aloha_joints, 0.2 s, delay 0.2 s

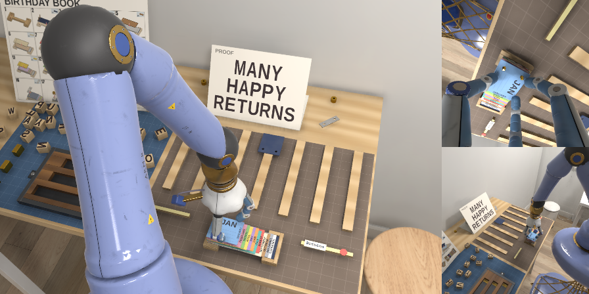R joints -32 35 -33 136 52 22 -45, 372 11 57, 0 -1 -100, 100 -1 0, 47, tips 0 -42 147, 22 14 147, -23 14 148. Torso joints 579. Base. Camera -57 -171 896, 58 24 -78, 30 -95 -7
[-0.559, 0.606, -0.569, 2.371, 0.902, 0.388, -0.779, 0.33, 0.000, -0.042, 0.147, 0.022, 0.014, 0.147, -0.023, 0.014, 0.148, 0.579, 0.000, 0.000, 0.000]

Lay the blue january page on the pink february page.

[-0.567, 0.607, -0.572, 2.376, 0.900, 0.378, -0.772, 0.23, 0.000, -0.027, 0.143, 0.019, 0.007, 0.146, -0.017, 0.006, 0.145, 0.579, 0.000, 0.000, 0.000]
